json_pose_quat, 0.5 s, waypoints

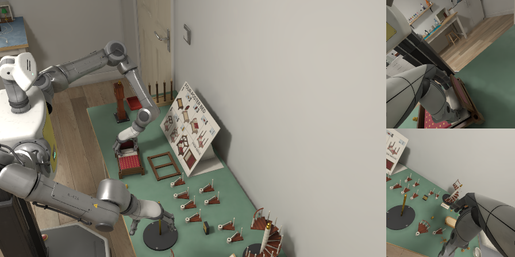R 439 -475 310, 0 0 -100, 100 0 0, 104, tips 9 -10 133, 25 112 135, 7 113 135, -11 113 131. L 426 191 60, 0 -1 -100, 100 4 0, 60, tips 12 -11 134, 25 -87 135, 7 -88 135, -11 -82 132. Base. Camera 346 -1270 1376, 21 75 -63, 97 -25 3
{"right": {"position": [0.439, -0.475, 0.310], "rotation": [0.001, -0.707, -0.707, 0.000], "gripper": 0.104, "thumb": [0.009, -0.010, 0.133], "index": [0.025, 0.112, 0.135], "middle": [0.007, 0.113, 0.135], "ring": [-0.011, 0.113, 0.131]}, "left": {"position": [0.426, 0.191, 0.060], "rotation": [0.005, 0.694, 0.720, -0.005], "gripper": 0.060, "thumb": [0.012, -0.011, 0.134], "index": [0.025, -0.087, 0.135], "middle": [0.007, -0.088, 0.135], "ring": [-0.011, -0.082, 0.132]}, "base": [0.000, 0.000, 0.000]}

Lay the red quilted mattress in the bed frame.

{"right": {"position": [0.438, -0.475, 0.310]}, "left": {"position": [0.426, 0.191, 0.058], "rotation": [0.006, 0.693, 0.721, -0.004], "gripper": 0.071, "thumb": [0.011, -0.006, 0.134], "index": [0.025, -0.093, 0.135], "middle": [0.007, -0.093, 0.135], "ring": [-0.011, -0.088, 0.132]}}
